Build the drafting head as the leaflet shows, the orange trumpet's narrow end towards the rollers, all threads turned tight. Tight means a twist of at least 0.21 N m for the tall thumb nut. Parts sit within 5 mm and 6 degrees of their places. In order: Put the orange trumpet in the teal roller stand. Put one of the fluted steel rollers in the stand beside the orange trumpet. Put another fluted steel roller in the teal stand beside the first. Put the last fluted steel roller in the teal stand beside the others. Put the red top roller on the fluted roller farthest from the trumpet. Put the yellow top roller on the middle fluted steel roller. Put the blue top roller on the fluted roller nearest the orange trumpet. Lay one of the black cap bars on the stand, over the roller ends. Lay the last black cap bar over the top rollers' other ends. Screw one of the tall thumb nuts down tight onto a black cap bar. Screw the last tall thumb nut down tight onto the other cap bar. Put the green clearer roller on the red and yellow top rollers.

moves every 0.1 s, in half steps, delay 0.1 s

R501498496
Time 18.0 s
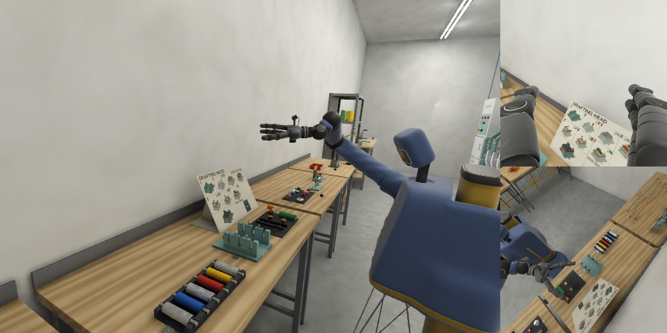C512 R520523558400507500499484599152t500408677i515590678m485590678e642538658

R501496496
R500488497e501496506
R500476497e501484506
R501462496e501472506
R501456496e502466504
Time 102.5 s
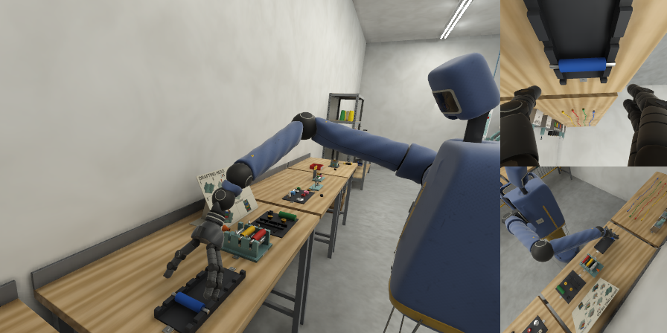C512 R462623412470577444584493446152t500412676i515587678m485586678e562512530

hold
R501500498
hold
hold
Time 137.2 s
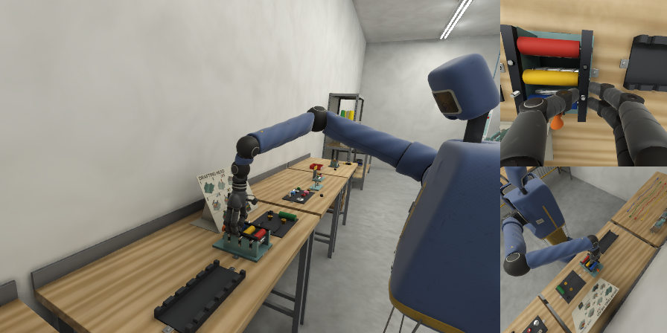C512 R493621494498600497452496412010t500483676i515515678m485515678e582503555

R501506496
R501506498
R501504498
hold
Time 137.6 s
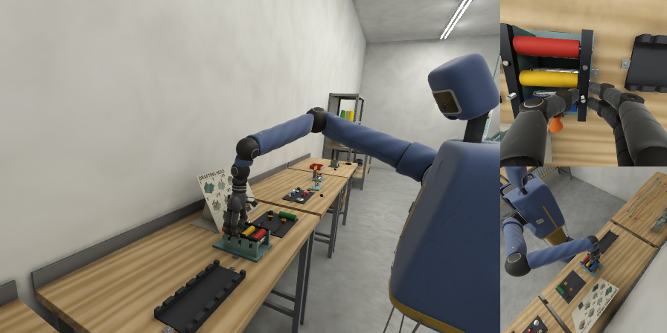C512 R493623494498600497452496412010t500483676i515515678m485515678e582504555

hold
Rt500510496i500491497m500492497
Rt500499500i500499500m500499500
R500498497t500498500i500501500m500501500
R500496497t500498500i500503500m500503500
Rt500497500i500504500m500504500
R502492497t500492500i500510500m500509500
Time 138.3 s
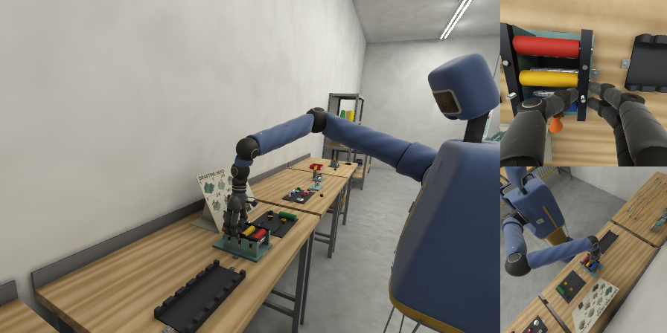C512 R493623494498600497452496412014t500480676i515517678m485517678e582504555

R501474498t500490500i500511500m500510500e506484499
R505454503t500493500e513474502
R515438523502494501500m500505500e530462514
R527436548502484501500e546460528
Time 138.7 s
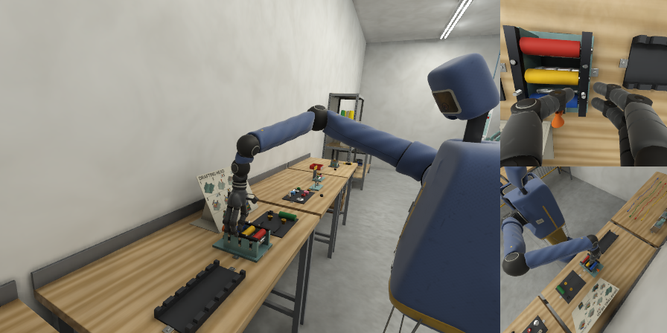C512 R493618495498600497452496412033t500471676i515527678m485526678e583501555

R541452578500470500500e562462541
R554478597500458500500e571474552
R560494609503448500500e574480555
R560498609503442500500e571482548
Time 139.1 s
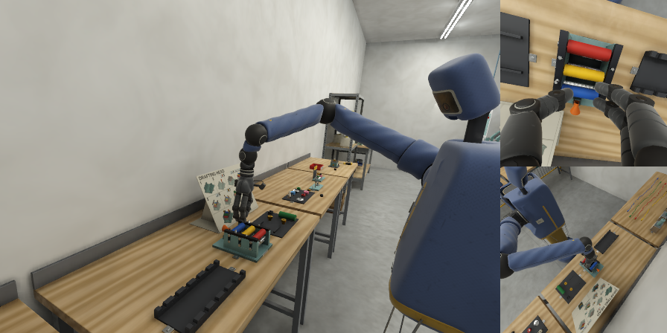C512 R501609510497600497470496405036t500470676i515529678m485528678e596493563

R558500605503438500500e570482542
R559502608503434500500e570482540
R560500609504432501500e570482537
R560502609503432500500e567484533
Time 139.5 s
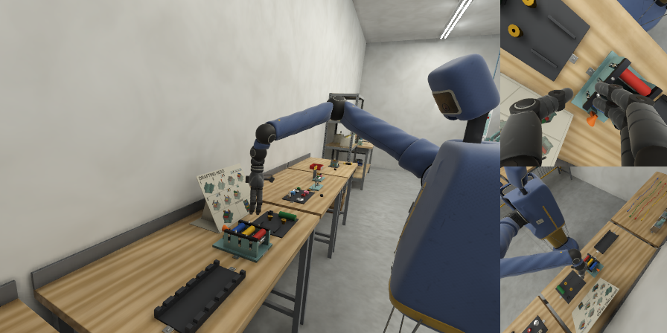C512 R513609533498600497514498401036t500470676i515529678m485528678e612488573

R560500609504432498500e565484529
R559502608504434498500e562486524
R557504606503438500500e564512538
R558516602503442500500e560530543
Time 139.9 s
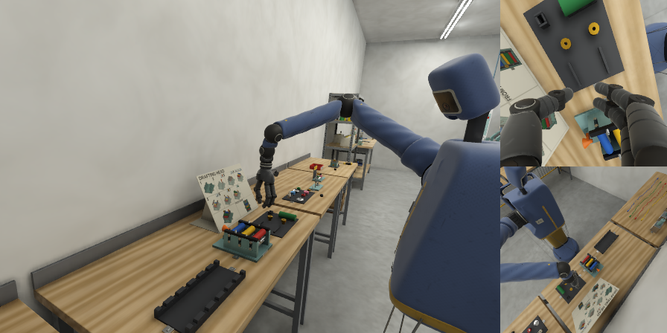C512 R525610557499600498558499419036t500470676i515529678m485528678e626484580

R548542585503452500500e544554546
R535564559503460500500e523568541
R518570530503472500500
R506558509503484500500
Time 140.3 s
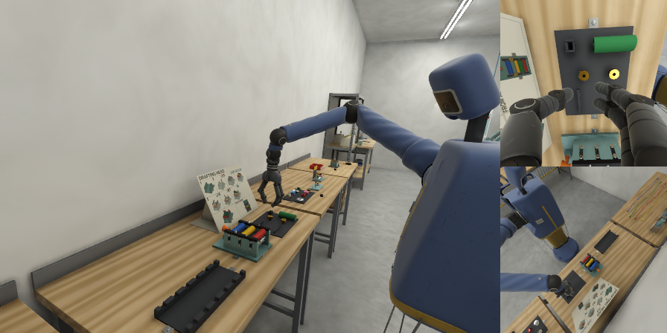C512 R534618575500600499583500445036t500470676i515529678m485528678e637493589

R501532496503492500500
R501508496
hold
hold
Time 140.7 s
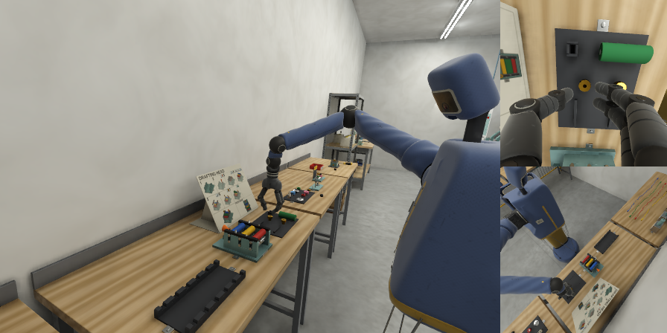C512 R535627577500600500588500452036t500470676i515529678m485528678e636498591

R501510498
R500526500
R500538500
R500540500e492544511
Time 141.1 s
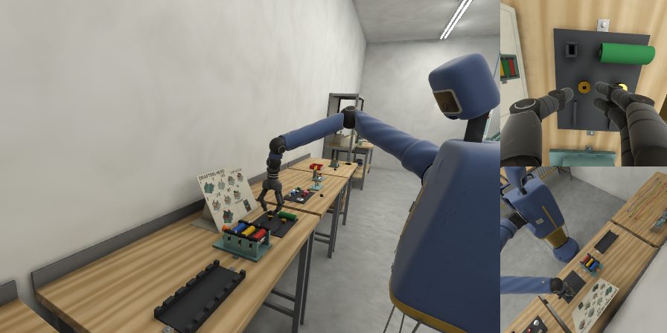C512 R535629577500600500588500452036t500470676i515529678m485528678e635500591

R500534500e497548515
R503526500e500544514
R500510500e499528509
hold
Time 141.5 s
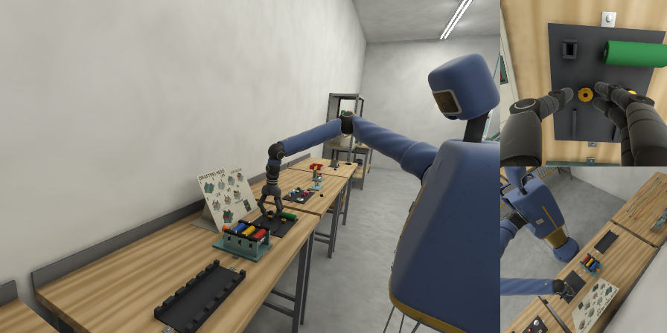C512 R535637578500600500588500452036t500470676i515529678m485528678e635507593

R501496496
hold
Rt500503501i500495500m500496500
Rt500511501i500488500m500488500
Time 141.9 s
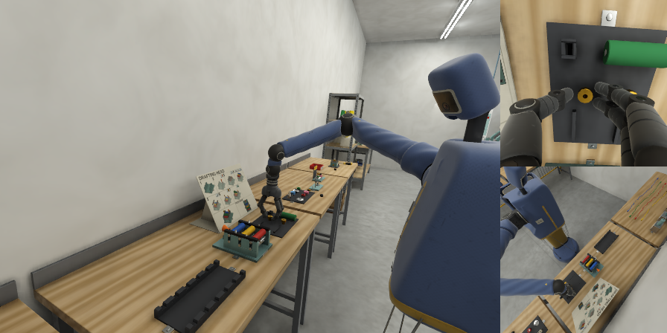C512 R535638577500600500588500452036t500470676i515529678m485528678e635509594

Rt500511500i500488500
Rt500512500i500488500m500488500
Rt500504498i500497499m500497499
Rt500510495i500494496m500494496
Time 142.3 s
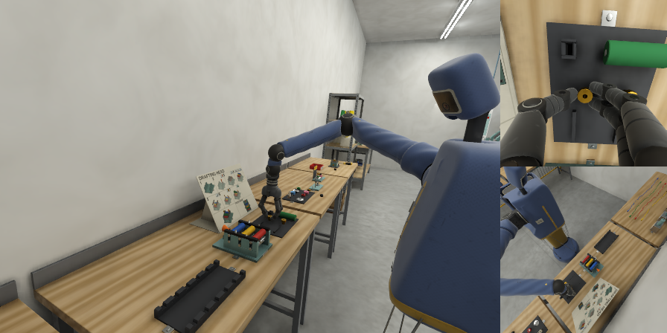C512 R535638578500600500588500452018t500478677i515519679m485520679e635509594

Rt500515493i500491495m500490495
Rt500515493i500490495
Rt500515494i500488496m500487496
R500496497t500515494
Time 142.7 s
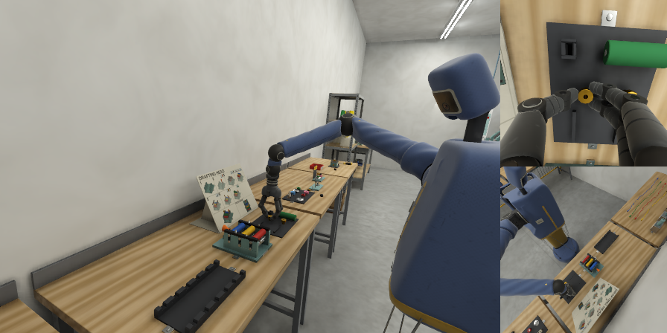C512 R535638578500600500588500452016t500480676i515518678m485520678e635509594

Rt500515494i500487496m500486495
Rt500516494
Ri500487495
R501494498m500485495
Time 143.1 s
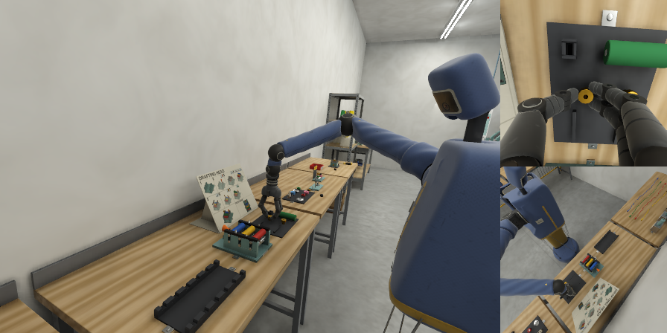C512 R535638578500600500588500452016t500481676i515518678m485519678e635509594

R500476497t500517493i500486495
R500454497500496500500
R500424497500482500500t500518492m500485494
R499402494500464500500t500519492i500485494m500484494e510442483
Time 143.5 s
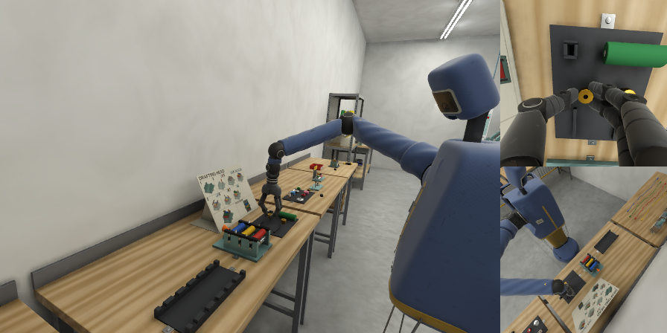C512 R535634578500600500588500453015t500481676i515518678m485519678e636506594

R493384485500442500500e505424472
R484378467501426498500
R467404435503414500500
R452442408503408500500
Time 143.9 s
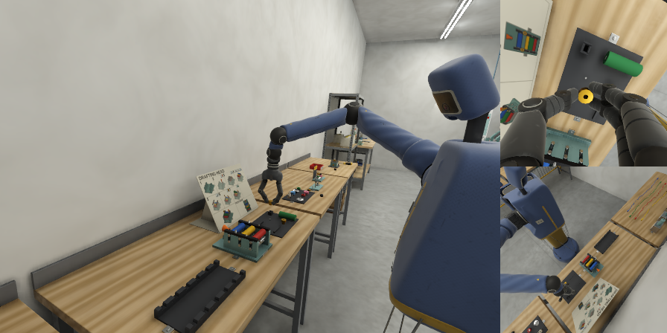C512 R534612575499600500599501489015t500481676i515518678m485519678e638491588

R444474395503404500500e431460449
R441490392501404498500e426464445
R446496393501404498500
R449498395503404500500
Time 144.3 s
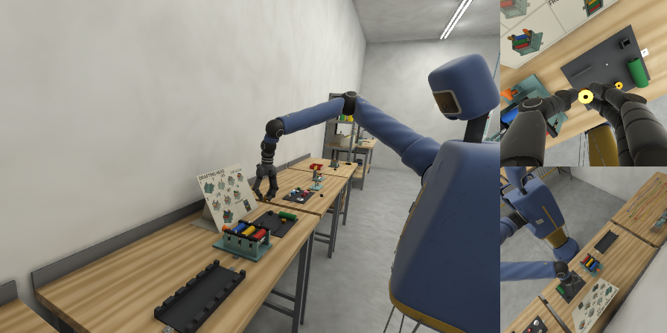C512 R523604555499600502584500553015t500481676i515518678m485519678e625481577

R447496394502402501500
R447496392501404498500e430474433
R444496389501404498500e425474425
R442496388503404500500e424476420
